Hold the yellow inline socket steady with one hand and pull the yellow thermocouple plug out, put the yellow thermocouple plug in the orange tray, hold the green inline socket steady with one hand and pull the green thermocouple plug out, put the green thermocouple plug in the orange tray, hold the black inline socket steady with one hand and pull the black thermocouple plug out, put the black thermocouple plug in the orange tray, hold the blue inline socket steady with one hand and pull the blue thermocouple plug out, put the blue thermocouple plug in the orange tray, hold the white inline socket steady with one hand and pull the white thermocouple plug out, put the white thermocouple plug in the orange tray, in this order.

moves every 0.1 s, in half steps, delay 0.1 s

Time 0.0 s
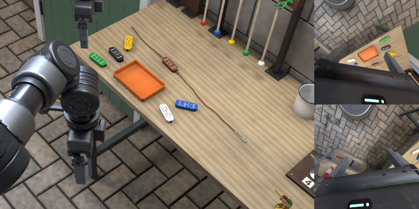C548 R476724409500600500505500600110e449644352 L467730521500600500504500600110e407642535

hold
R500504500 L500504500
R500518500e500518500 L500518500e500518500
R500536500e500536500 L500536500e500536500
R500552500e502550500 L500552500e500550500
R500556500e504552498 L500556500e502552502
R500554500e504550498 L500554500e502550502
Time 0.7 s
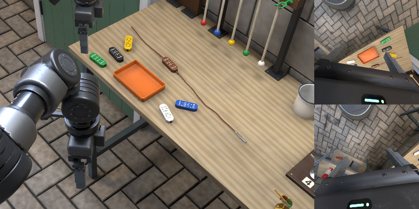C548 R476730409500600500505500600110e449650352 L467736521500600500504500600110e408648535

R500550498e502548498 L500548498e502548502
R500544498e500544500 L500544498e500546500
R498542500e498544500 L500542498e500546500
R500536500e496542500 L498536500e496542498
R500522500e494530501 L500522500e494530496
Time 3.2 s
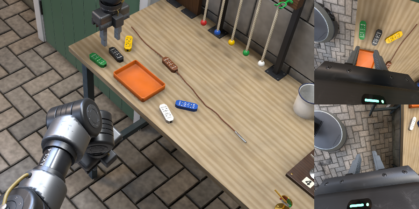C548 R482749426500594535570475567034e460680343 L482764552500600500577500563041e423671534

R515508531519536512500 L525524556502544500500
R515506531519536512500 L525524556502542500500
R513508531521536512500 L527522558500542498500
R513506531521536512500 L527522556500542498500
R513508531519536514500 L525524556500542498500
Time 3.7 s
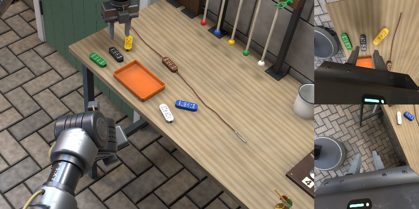C548 R486751435504587550590475536034e465691340 L489770567500600499596500529041e436680532

R513506533521536514500 L526524554502542500500
R513506531521534516500 L522522552500538500500
R514506529521532516500 L519516540500532498500
R514504527519530516500 L514510529500522498500
R508502519513522511500 L507506517502512498500
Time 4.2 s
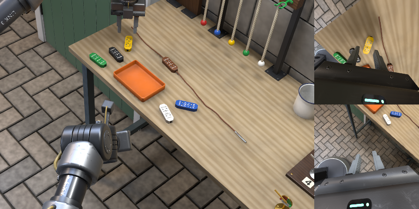C548 R490753442510578561599484505034e468701339 L494775579500600499600500498041e443691531

R503500508508510505500
R500500502
L500498500500500500500
R500500500500500500500
hold
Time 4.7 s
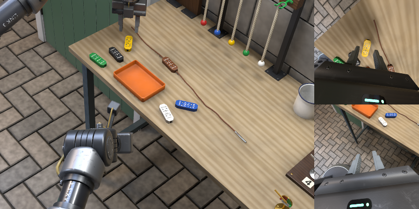C548 R491753444512576564599487498034e469703339 L495776580500600500600500495041e444692532

hold
hold
R498500498
hold
R502502504504504504500 L500510500
R505502512509508513500 L500528502500498500500
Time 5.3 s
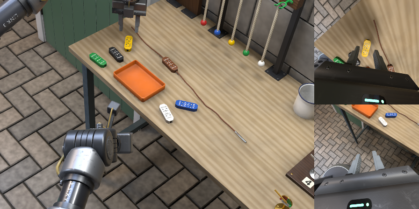C548 R491753444512576564599487497034e469703339 L495776581500600500600500495041e444693532

R506504521514512521500 L502544504
R508504527518516528500 L502548504500498500500
R509506531521518532500 L502542500
R509504531523518532500 L500534500
R509504531523518532500 L500522498500500498460
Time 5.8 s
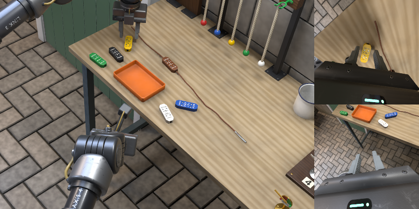C548 R492754450505568573599508485034e470713340 L495785581500600500600500496041e445699533

R511504531522518530500 L498510500500500498460
R511504531522518530500 L498502500500500500460
R511504531521518532500 L500500500500500500464
R512504529521518532500
R512506529521518532500
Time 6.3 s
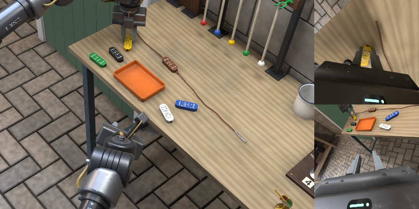C548 R495755456501556583591533476034e471723341 L495788581500600500600500496024e445700534

R512504529522520530500 L500486498
R512504529522520530500 L500458496
R514502529524520530500 L506436478500502500500
R512502527523518532500 L512432449500504500500
R514504527523518532500 L519442419500508502500
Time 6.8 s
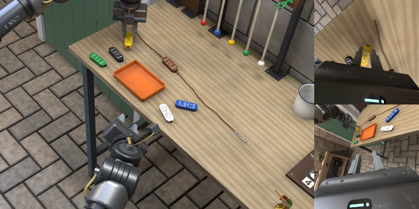C548 R498756464502540592573562471034e469739345 L496780579501600500600499495024e444692531

R516504529521518532500 L527458398500510502500
R514504529522518530500 L529468388500512502500
R514502529522518530500 L530474384500512500500
R514504527521520532500 L530474384500512500500
R516504527521520532500 L530474382500510500500e505466464
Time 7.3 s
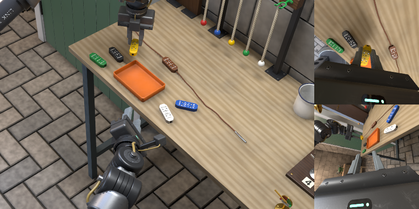C548 R501757470507525596552581475034e467749349 L501772557500600500599500488024e444680524

R516504527521520532500 L532474382498510500500e508478471
R516504527522518530500 L532474382498512500500e510488477
R516504527524518530500 L530474386498512500500e514496479
R516506527522518530500 L530474384500512500500e520502478
R516506525521520532500 L530474386500512502500e524506472
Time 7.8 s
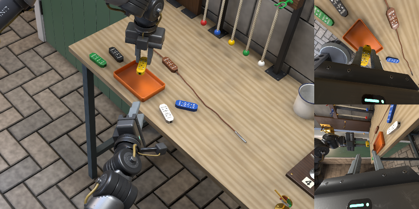C548 R505758477517511598526595485034e462761356 L508766530501600500598499479024e446675517

R514504525522518530500 L529474388500512502500e533514471
R512506519518516526500 L524480406500510500500e532524481
R511504517512512519500 L520484427498506500500e527528488
R507500511509508513500 L512490455498504500500e521524494
R501500506 L506494478e512514495
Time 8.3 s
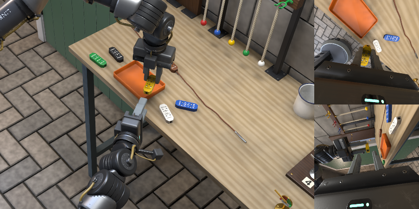C548 R509759482529501596503600498034e455769363 L515760506500600500596500471024e452678511

L501498492e506506499
hold
hold
R500500500
hold
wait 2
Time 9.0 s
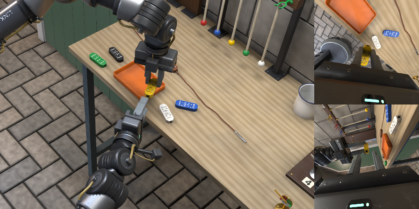C548 R509759483530500595500600500034e454770364 L515760503500600500595500470024e453680511

Re504494496
Re515482487
Re522470480
Re526464480
Re524462482
R500500502e521462488
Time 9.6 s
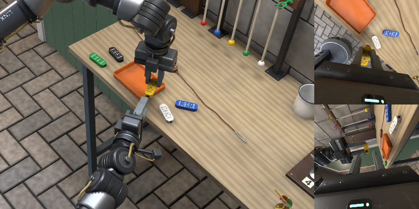C548 R509759483530500595500600500034e459763361 L515760503500600500595500470024e453680511

R505498514e511468509
R508500529e501476532
R511500539
R513500541
R511498537500502500500
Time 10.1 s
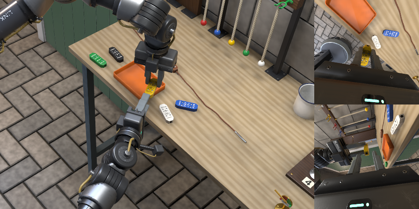C548 R510759488530500595500600500034e460758365 L515760503500600500595500470024e453680511

R508500529
R505500516
hold
hold
R500500498500500500466
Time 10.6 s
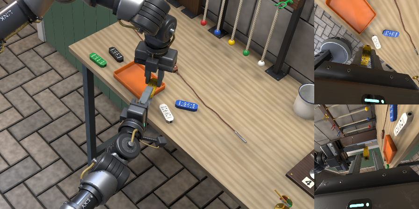C548 R512759494531500595500600500034e458756373 L515760503500600500595500470024e453680511

hold
hold
hold
hold
hold
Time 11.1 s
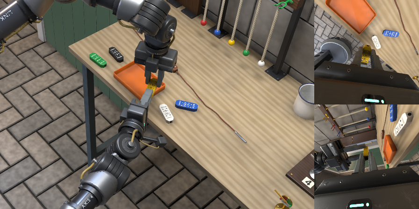C548 R512759494531500595500600500012e458756373 L515760503500600500595500470024e453680511

L500498502
L503498512
L508500525
R498500498 L511500539
L514502551504500500500e506516500
L507510567506508499500e499510510
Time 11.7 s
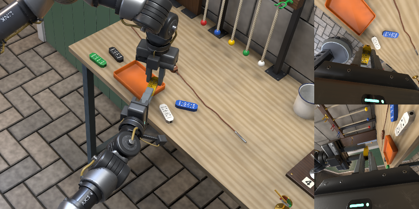C548 R513759495531501595500600500012e457755375 L516760506499600498595500469024e454681511

L493522562502522498500e490506521
L477530562502532498500
L467536561500540500500
L463540559500542500500
L465542555500542500500
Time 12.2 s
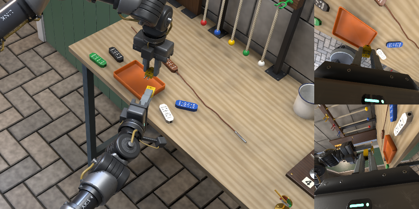C548 R512759494531500595500600500012e458756373 L513766521500600500586500449024e451682517

L467548553500540500500
L470554548500536500500
L477562532500526500500
L489562517
L496556506
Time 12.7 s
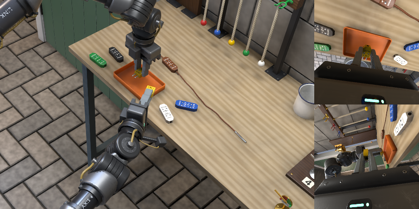C548 R512759494531500595500600500012e458756373 L506780532500600500568500427024e446688526

L500546500500502500515
L500528498500502500505
hold
L500500500
L498494500
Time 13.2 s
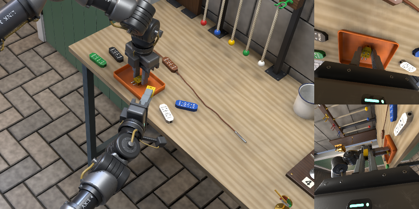C548 R512759494531500595500600500012e458756373 L506787532500600500567500426029e447692527

L498472500
L500446498500498500500
L505426486500492498500
L510420471502484500500
L518432449500474500500
